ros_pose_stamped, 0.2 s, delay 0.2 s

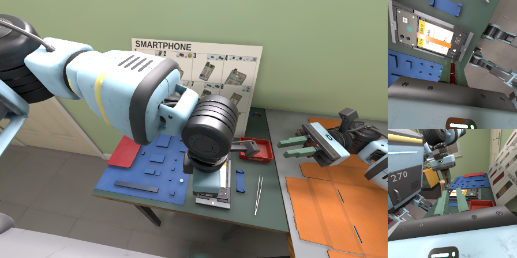R 476 -191 111, -32 95 0, 95 32 0, 20. L 373 10 69, 0 0 -100, -100 -8 0, 10. Base. Head 9 49. Camera 222 12 439, 65 10 -75, 15 -99 0
right_pose: {position: {x: 0.4764, y: -0.1913, z: 0.1113}, orientation: {x: -0.412, y: -0.575, z: -0.411, w: 0.575}}
right_gripper: {position: 0.0197}
left_pose: {position: {x: 0.3726, y: 0.0100, z: 0.0686}, orientation: {x: -0.735, y: 0.678, z: 0.000, w: 0.001}}
left_gripper: {position: 0.0100}
base: {forward: 0.0000, left: 0.0000, turn_left: 0.000}
head: {pan: 0.152, tilt: 0.849}

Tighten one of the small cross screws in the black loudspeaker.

right_pose: {position: {x: 0.4767, y: -0.1914, z: 0.1112}, orientation: {x: -0.411, y: -0.575, z: -0.412, w: 0.576}}
left_pose: {position: {x: 0.3728, y: 0.0071, z: 0.0760}, orientation: {x: -0.788, y: 0.615, z: 0.001, w: 0.000}}
left_gripper: {position: 0.0000}
base: {forward: -0.0001, left: 0.0000, turn_left: 0.000}
